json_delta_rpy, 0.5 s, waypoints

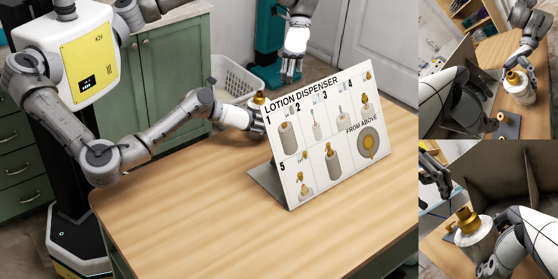R 651 178 70, 14 84 -53, 99 -16 0, 68, tips 12 9 134, 25 93 135, 7 94 136, -11 90 131. L 704 272 192, 0 0 -100, -32 95 0, 42, tips 14 -22 134, 25 -80 136, 7 -80 136, -11 -44 71. Base. Camera 1150 -859 906, -43 65 -63, 84 54 -2

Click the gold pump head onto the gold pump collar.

{"right": {"position": {"x": -0.2, "y": -0.2, "z": 0.1}, "rotation": {"roll": 0.1, "pitch": 0.0, "yaw": 0.1}, "grip": 0.51, "thumb": {"thumb_x": 0.0, "thumb_y": 35.5, "thumb_z": -6.0}, "index": {"index_x": -1.3, "index_y": -18.9, "index_z": -2.0}, "middle": {"middle_x": 0.2, "middle_y": -10.5, "middle_z": -1.2}, "ring": {"ring_x": 0.8, "ring_y": -4.8, "ring_z": 0.2}}, "left": {"position": {"x": 30.8, "y": 54.4, "z": -16.8}, "rotation": {"roll": 0.1, "pitch": 0.0, "yaw": 34.4}, "thumb": {"thumb_x": 0.1, "thumb_y": 0.7, "thumb_z": 0.7}, "index": {"index_x": 0.0, "index_y": -0.4, "index_z": 0.0}, "ring": {"ring_x": 0.0, "ring_y": 0.0, "ring_z": 0.1}}, "base": {"forward": 0.0, "left": 0.1, "turn_left": 0.0}}
